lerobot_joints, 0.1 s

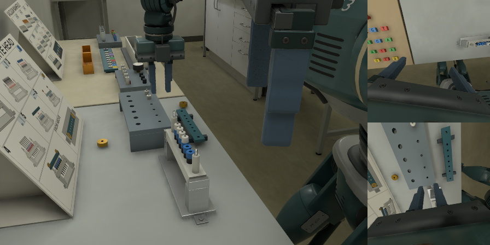R joints 118 35 -121 106 -71 71 -48, 439 -147 153, 0 0 -100, -94 -34 0, 26. L joints 19 119 11 121 131 -100 33, 273 351 342, 0 0 -100, 0 -100 0, 110. Torso joints 409. Base. Camera 325 633 458, 7 -89 -46, -100 -7 0
{"right_j1.pos": 118.1, "right_j2.pos": 34.8, "right_j3.pos": -120.5, "right_j4.pos": 106.1, "right_j5.pos": -70.6, "right_j6.pos": 71.5, "right_j7.pos": -47.9, "right_grip.pos": 23, "left_j1.pos": 19.4, "left_j2.pos": 119.3, "left_j3.pos": 10.7, "left_j4.pos": 121.5, "left_j5.pos": 130.7, "left_j6.pos": -99.5, "left_j7.pos": 32.8, "left_grip.pos": 100, "t1.pos": 409.0, "forward.pos": 0.0, "left.pos": 0.0, "turn_left.pos": 0.0}

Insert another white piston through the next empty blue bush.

{"right_j1.pos": 117.6, "right_j2.pos": 40.4, "right_j3.pos": -122.9, "right_j4.pos": 103.3, "right_j5.pos": -72.2, "right_j6.pos": 72.2, "right_j7.pos": -55.6, "right_grip.pos": 23, "left_j1.pos": 19.3, "left_j2.pos": 119.2, "left_j3.pos": 10.6, "left_j4.pos": 121.7, "left_j5.pos": 130.6, "left_j6.pos": -99.4, "left_j7.pos": 32.9, "left_grip.pos": 100, "t1.pos": 410.1, "forward.pos": 0.0, "left.pos": 0.0, "turn_left.pos": 0.0}
